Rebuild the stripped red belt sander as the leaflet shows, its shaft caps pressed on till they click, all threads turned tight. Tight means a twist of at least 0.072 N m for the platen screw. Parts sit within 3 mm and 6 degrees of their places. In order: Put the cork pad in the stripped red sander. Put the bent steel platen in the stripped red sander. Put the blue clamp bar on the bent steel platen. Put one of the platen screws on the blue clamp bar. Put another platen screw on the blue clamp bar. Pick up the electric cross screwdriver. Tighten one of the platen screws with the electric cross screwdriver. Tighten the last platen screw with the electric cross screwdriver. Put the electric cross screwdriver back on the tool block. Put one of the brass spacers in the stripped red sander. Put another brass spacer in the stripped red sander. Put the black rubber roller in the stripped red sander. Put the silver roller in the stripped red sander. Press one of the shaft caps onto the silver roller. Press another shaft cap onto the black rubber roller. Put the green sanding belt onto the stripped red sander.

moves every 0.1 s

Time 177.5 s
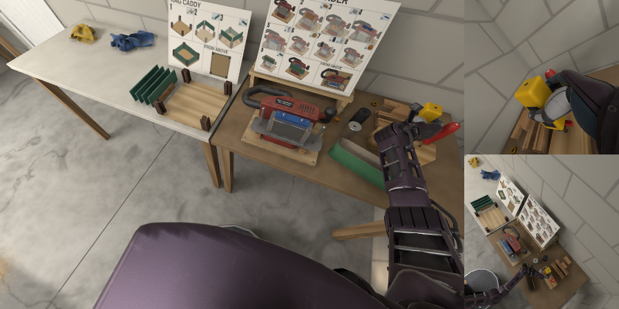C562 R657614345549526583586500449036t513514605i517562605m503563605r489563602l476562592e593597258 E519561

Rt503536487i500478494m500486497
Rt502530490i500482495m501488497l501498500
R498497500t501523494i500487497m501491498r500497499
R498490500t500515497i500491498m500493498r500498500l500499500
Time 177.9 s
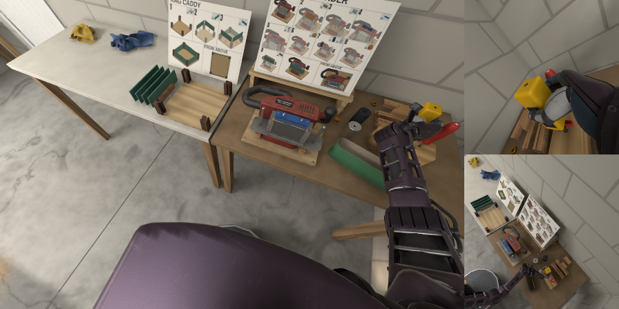C562 R657613345549526583586500450037t512512604i518561605m504562606r489562602l477562592e592597258 E519561

R498480500t500512498i500494499m500495499r500499500e500501499
R499466499t501509499i500496499m500496499l501500500
R499458498t502511499i500495499l501500500
R499456499t503519497i500492499m500494499r501498500
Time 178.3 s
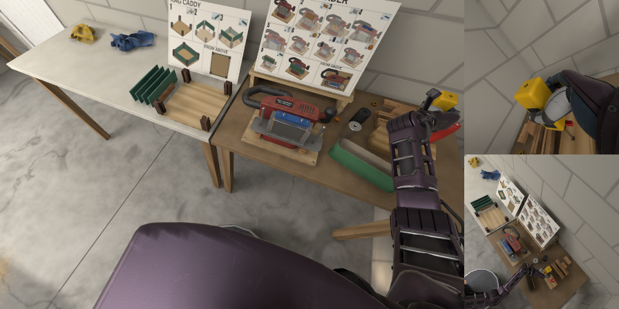C562 R657600345549526583586500449038t512511604i518561605m503562606r489562602l477562592e594596257 E519561

R499462499t504530493i499486497m500491498r501497499l500499500
R498477500t505541485i499480494m501487496r501495499
Rt504539486r500495499
Rt503536488l500498500
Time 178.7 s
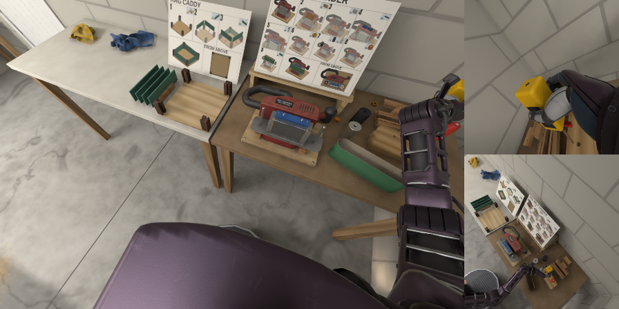C562 R657592345549526583586500449036t513513604i517561605m504562606r490562602l477562592e596594257 E519561

Rt503532490i500482495m500488496r500496499
R496497499t502525494i500486497m500490497r500497499l500499500
R483493499500495500500t501517497i501491498m500493498r500498500
R469489500500489500500t500513498i501493499m500494498r500499500l501499500e506504482
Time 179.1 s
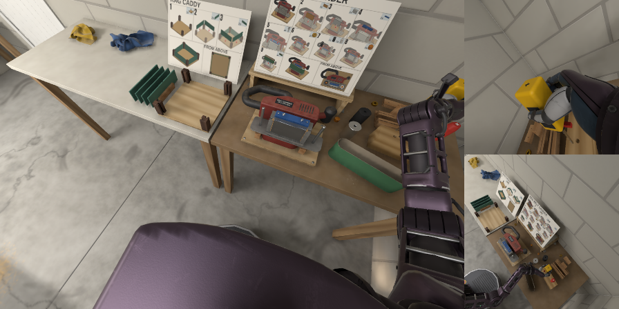C562 R653591345545526586589500454037t513512605i517561605m503561606r489562602l476561592e596595256 E519561

R457485500500484500500t500510499i500494499m500495499e508504477
R450483501499481500500t500509499i500495499l501500500e508503478
R446483502499480500500t501515498i500494499e507502481
R446483503499480500500t502523495i500490498m501493498r500498499e507499484
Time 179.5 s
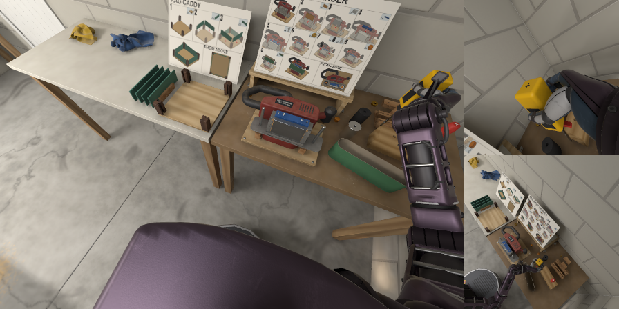C562 R632585346522527594597500478038t512511605i518561605m503561606r489562602l477562592e599596248 E519561

R446484503500479500500t504533491i500485496m501490497r500496499e507497487
R447484503500479500500t504535490i500484496m501489496l500499500e507496490
R446485503499479500500t504533491e506496494
R446485503499479500500t503531491e505495497
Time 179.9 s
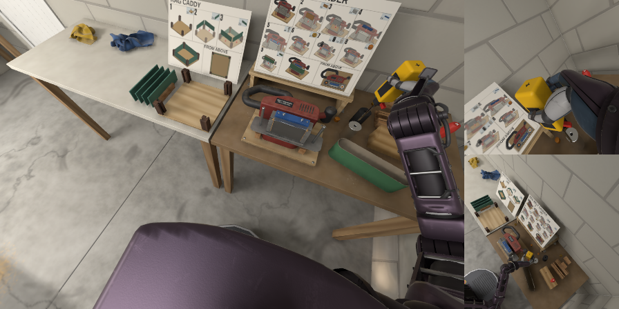C562 R610579348494528596600500506036t513512605i518561605m503561606r489561602l477562592e601595244 E519561

R447486503500480500500t502527493i499486497m500491497r501497500e504494500
R447486503500480500500t502523495i499489498m500492498r501498500e503494502
R446487504499479500500t501519496i499490498m500493498e502494505
R445488504499479500500t501517497i500491498e501494508
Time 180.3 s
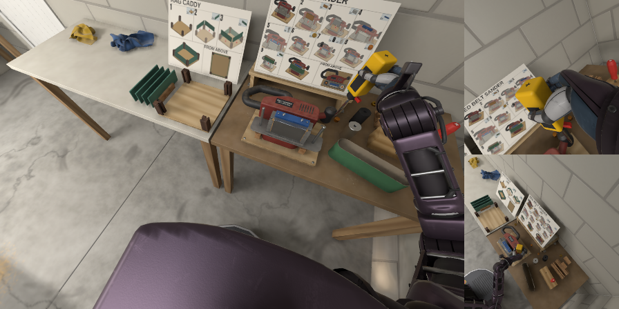C562 R588574349467529590594500534037t512512605i517561606m503561606r490562602l477561592e602593246 E519561

R446490504500480500500t501515498i500492499m501494498l499500500e500495510
R446490504500480500500t501515498
R447490504500480500500t501520497i500491498m501493498
R447490504500479500500t502524495i500489498m500492498l501499500
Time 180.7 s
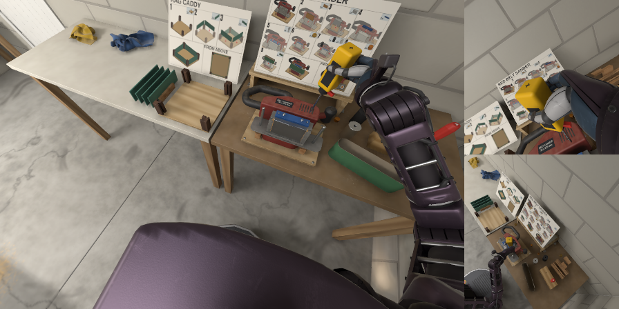C562 R565571351444529578581500559037t512511605i517561606m504561606r490562602l476562592e601592251 E519561

R448491504499480499500t503525494i500489497r500497499
R451491504499481499500t503526494i500488497m500491497e496491519
R461494503500485500500t503525495e497492515
R474497502500490500500t502524495l499500500
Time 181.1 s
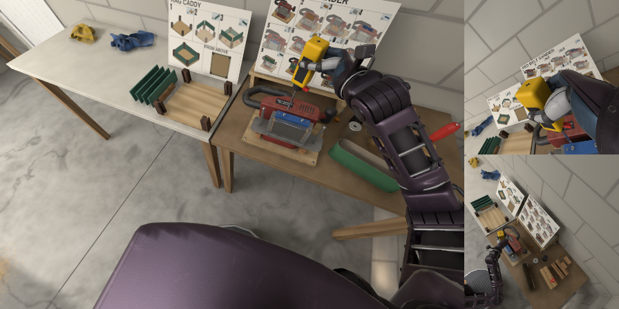C562 R548568352427529562565500576037t513512605i517561605m503561606r490561602l477561592e599589259 E519561

R487501500t501523495m501492497r500498500
R495503499t501522496i500489498
Rt501521496i500490498l501499500
R499501499m500492498
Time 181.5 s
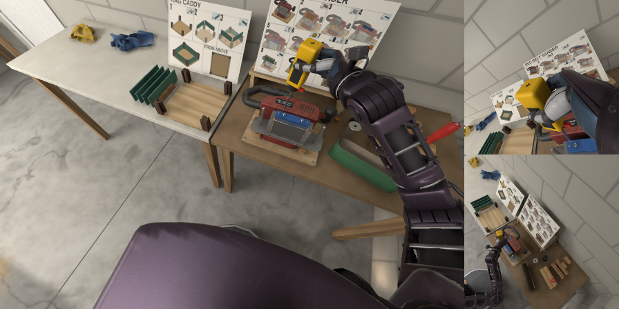C562 R546569352426530560563500578037t512512605i518561605m504561606r489562603l477561592e598589260 E519561

hold
Rl499500500
hold
hold
R500500497
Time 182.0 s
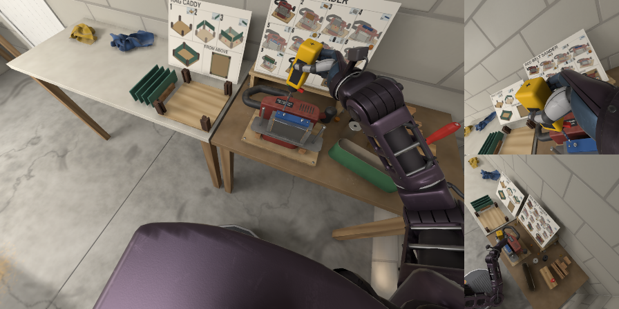C562 R546570352426530560563500578037t512512605i518561605m503561606r489562603l476562592e598590259 E519561

R502502496
R502503495
R501502496
R500502499
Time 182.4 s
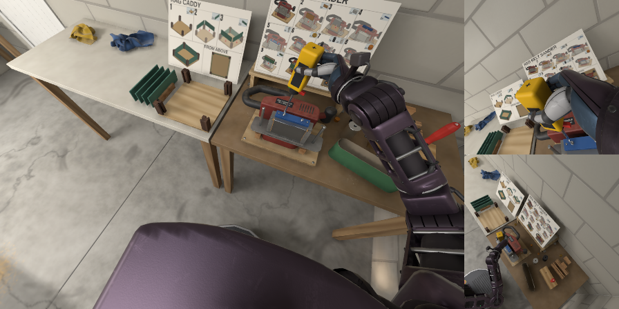C562 R547571351426530560563500578037t512512605i518561605m503561606r489562603l476562592e599590257 E519561

R499503500
R498503500
R498502499
R498501499
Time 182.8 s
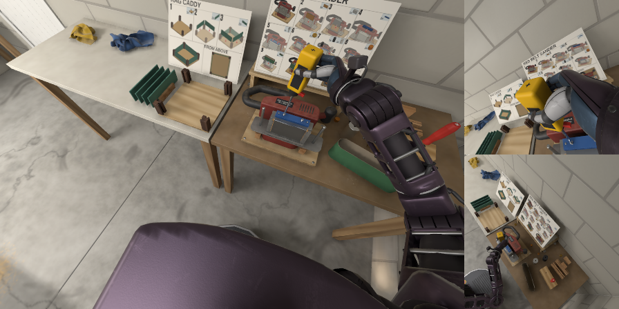C562 R547572351426530560563500578037t512512605i518561605m503561606r489562603l476562592e598591257 E519561

hold
hold
R499500500
hold
hold
Rt502522496r500497499l501499500
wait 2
R498501499
R498502499
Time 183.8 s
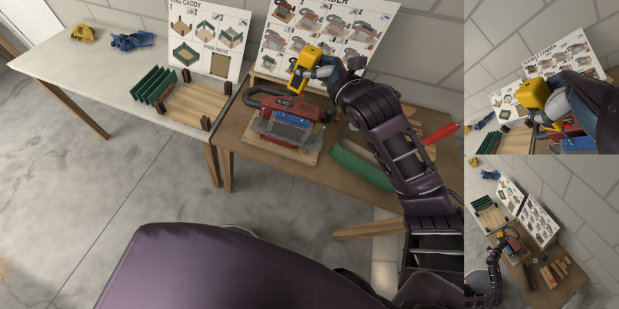C562 R547573351426530560563500578037t513512605i518561605m503561606r489561602l477561592e598591257 E519561

R499503499
R499504500t501522496m500492497l499500500
hold
R498504500
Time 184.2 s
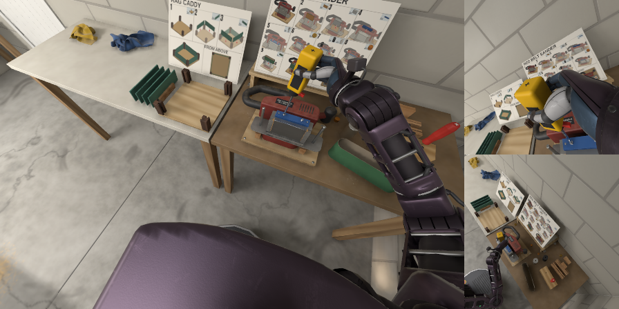C562 R547573351426529561563499578037t514512605i518561605m504561605r489561602l477561592e598592257 E519561

Rt500524495i499489497l500499500
hold
R499504501t500525494i499488497m500491497
Rt500527493i499487497r501497499
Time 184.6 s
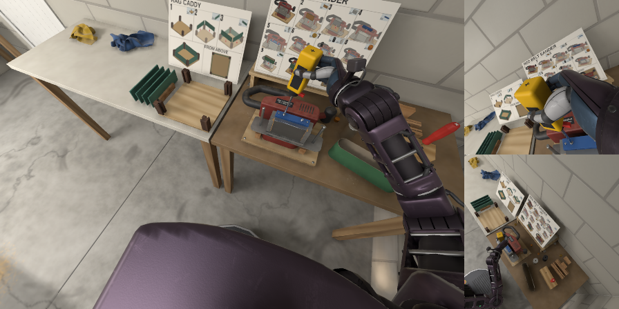C562 R547573351426529561563499578037t514512605i518561605m504561605r489561602l477561592e598592257 E519561

Rt500530492i499486497m500490497l500499500
hold
hold
Rt499528493r500498500
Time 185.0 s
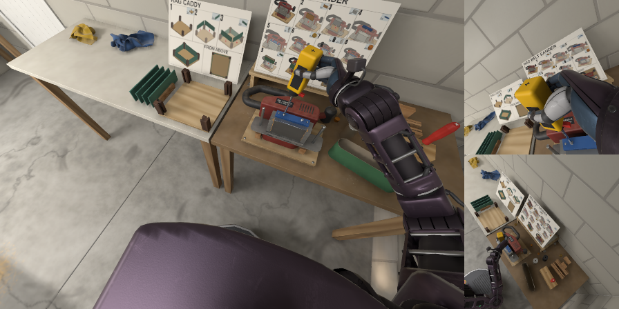C562 R547573351426529561563499578037t514512605i518561605m503561605r490561602l477561592e598592257 E519561

R499504500t499525494i500487497
Rt499523495i500488498m500491497
Rt498521496i499489498
R498504501t498520496i499490498m500492497
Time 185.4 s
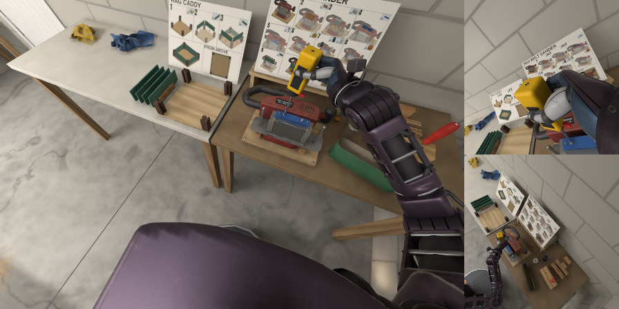C562 R547573351426529560563499578037t514512605i518561606m503561605r490562602l477561592e598592257 E519561

Rt498519497m500492498
Rt498519497i500491498l501499500
R499504500t498522496i499490498
Rt498525495i499489498
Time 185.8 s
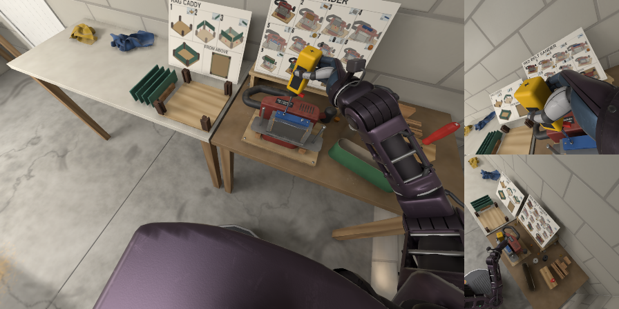C562 R547573351426529560563499578037t513511605i518561605m504561605r490561602l477561592e598592257 E519561

Rt498525494m500491497
R499505501t498524495l500501500
Rt498523495
hold
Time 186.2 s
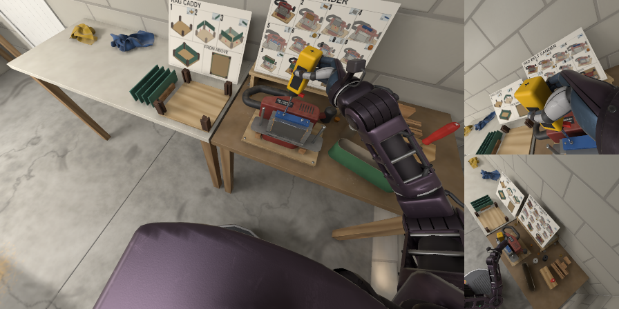C562 R547573351426529560563499578037t513512605i518561606m503561605r490561602l477562592e598592257 E519561

Rt498521496i500490498m501492498
hold
hold
hold
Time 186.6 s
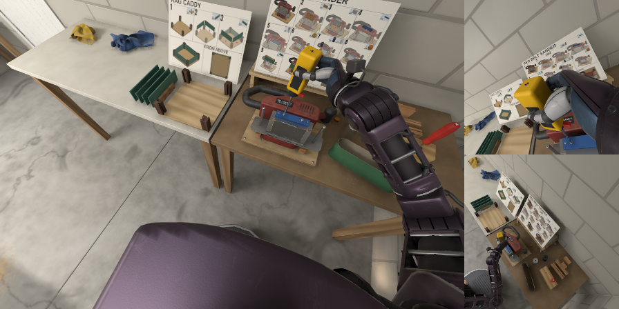C562 R547574351426529560563500578037t513512605i519561606m505561606r490562602l477562592e598592257 E519561

Ri499490498m499492497
hold
hold
hold
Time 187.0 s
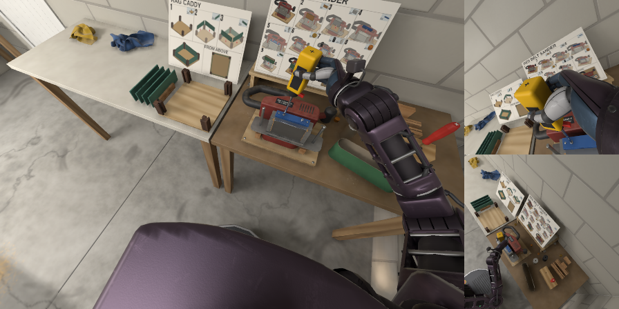C562 R547574351426529560563500578037t513512605i518561606m504561605r490562602l477562592e598592257 E519561

hold
Rt498522495i499489497m500491497
hold
hold
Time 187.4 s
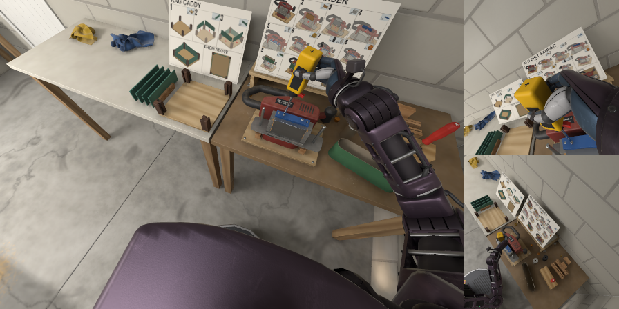C562 R547574351426529560563500578037t513512605i518561605m504561605r490561602l477562592e598592257 E519561

Rt499528493i499487497m500490497r500497499
Rt499533491i499484497m500489497
R499504501t499534490i499484496m500489496
Rt499533490
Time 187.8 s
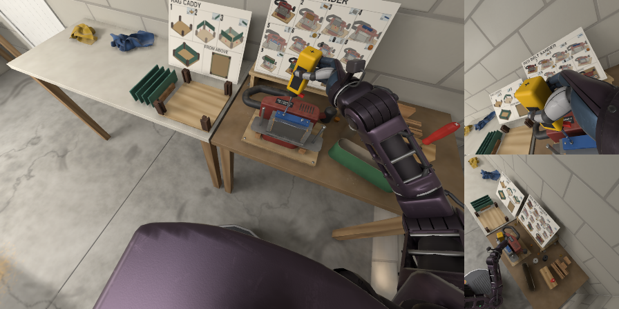C562 R547574351426529560563500578036t513512605i518561606m504561605r490562602l477562592e598592257 E519561

Rt499529492i499485496
R499504500t498525494i499487497m500490497
Rt498521496i499489498m500491498r499498500
Rt497518497i499491499m500492498
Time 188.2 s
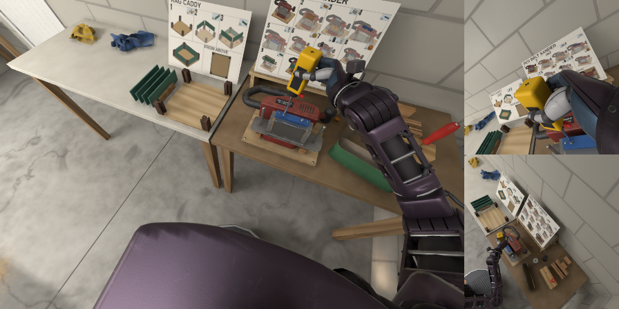C562 R547574351426529560563499578037t513512605i518561606m504561606r490562602l477562592e598592257 E519561

Rt497516498i500492499m500493498r500499500
Rt497514498i500493499l500501500
Rt498513498i500494498m500494498
Rt498514498
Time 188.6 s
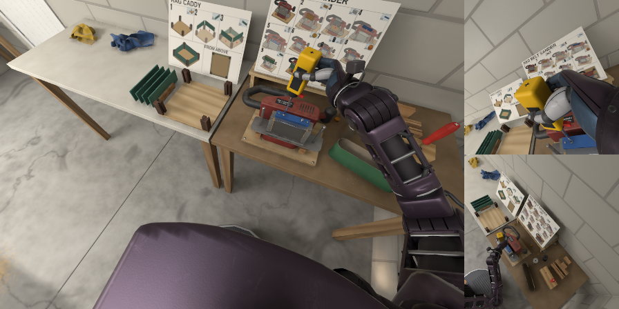C562 R547574351426529560563500578038t513511605i518561606m504561606r490562602l477563592e598592257 E519561

Rt499520496i499491498m500493497r500498499
Rt500529493i499487497m500490497r500497499
Rt501538488i499482495m500488496r500496499
Rt502538488i499481495m500487496
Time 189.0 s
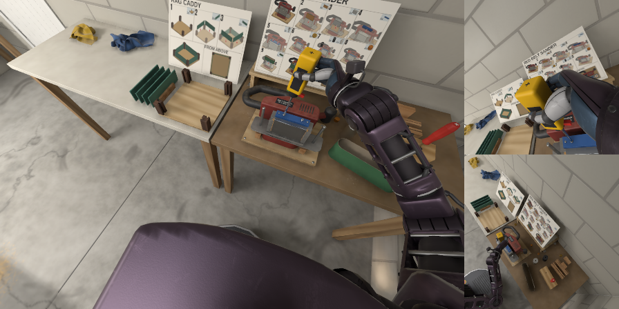C562 R547574351425529560562500578036t512512604i518561605m504561606r490562602l477564592e598592257 E519561

Rt503537488i499482495
Rt503535489i499483495
Rt502530492i499486496m500489496r500496499
R501503502499501500500t501522496i499490498m500491497r500497499l499500500
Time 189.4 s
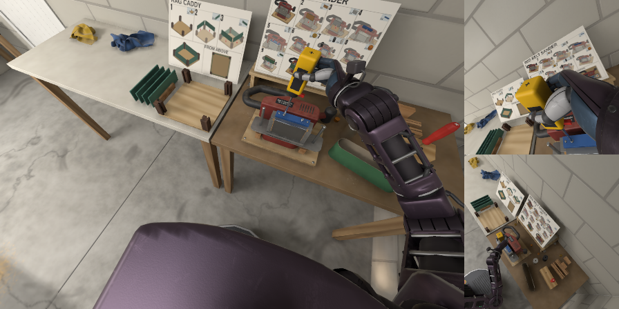C562 R547574351425529559562500579037t511512604i518561606m504561606r490563602l477564592e599592256 E519561

Rt501516497i499493498m500492497r500498499l500501500
R501503502499501499500t501513499i499495499m500493498
R501503502499501499500t502512499m500494498r500498500
R501502502499500499500t502517498i499493498m500493497l500501500
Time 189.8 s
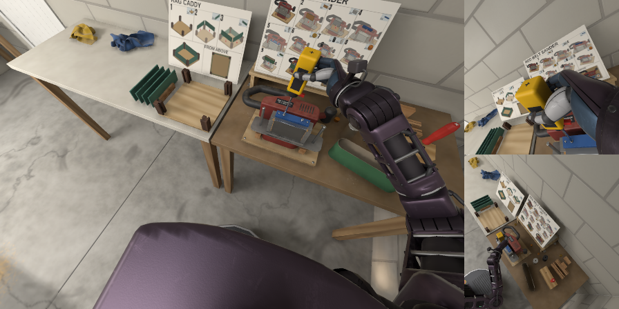C562 R547574351424529558560500580038t512511604i518561606m504562606r490563602l477565592e599591256 E519561

Rt503527494i499488497m500490496r500497499
R500502501500500500500t504537489i499482495m500487495r500495499l499500500
R500502501500500500500t504539487i500481495m500487495
Rt504538488
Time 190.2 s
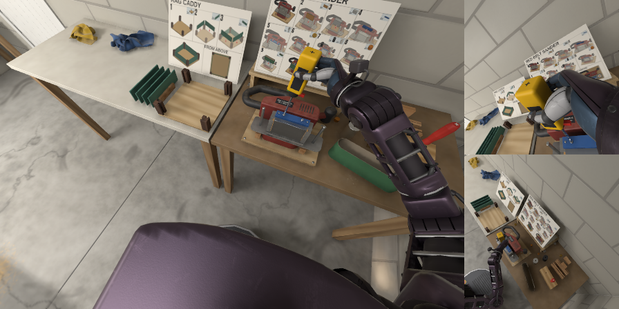C562 R547574351423529557559500581036t512513604i518561606m504561606r490562602l477565592e600591256 E519561

R499501501499500499500t503534490i500483495
R499501501499499500500t503530492i499484496m500488496r500496499
R499501501500499500500t502524495i499488497m500490496r500497499
R499500501500499500500t501518497i499492498m500492497r500498500
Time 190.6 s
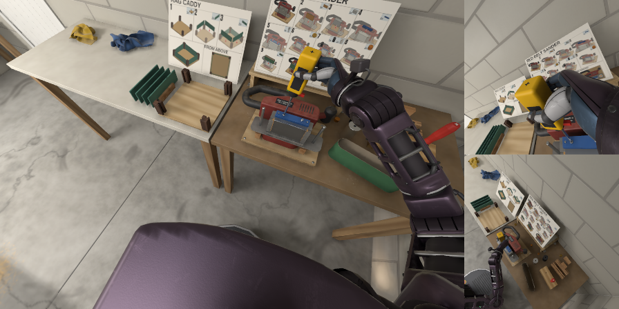C562 R547574351422529555558500582037t513512604i518561606m504561606r490562602l477565592e600590256 E519561

Rt501513499i499494499m500493498r500499500
R499500500500499499500t501512499l500501500
Rt501516498i500493499
R499500500500499500500t502524496i500489498m500491497r500498499
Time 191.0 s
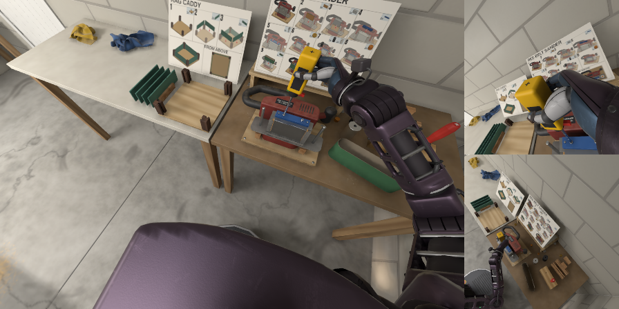C562 R547574351421530554556500583038t513511605i518561606m504562606r490563602l477566592e600589256 E519561

Rt503531492i499485496m500489496r500496499
R499500500500499500500
R499499500t503529493r500497500
R499498500t502528493
